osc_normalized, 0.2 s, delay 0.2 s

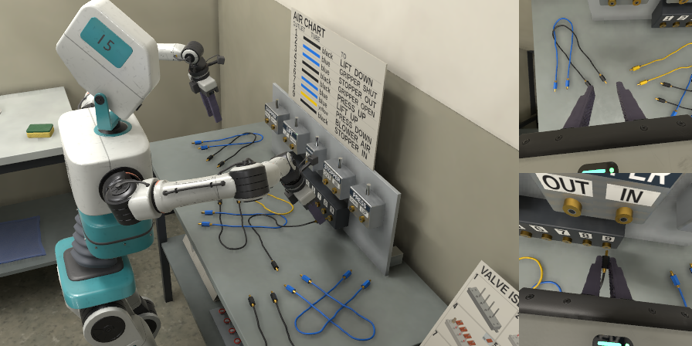R 636 -171 930, 51 0 -86, 0 -100 0, 14. L 478 351 1078, 27 4 -96, 14 -99 0, 45. Base. Camera -124 -1472 2010, 34 78 -52, 92 -39 1

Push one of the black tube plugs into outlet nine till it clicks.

[0.009, 0.003, -0.002, 0.000, -0.001, 0.015, 1.00, 0.000, 0.000, 0.000, 0.000, 0.000, 0.000, 0.30, 0.000, 0.000, 0.000]
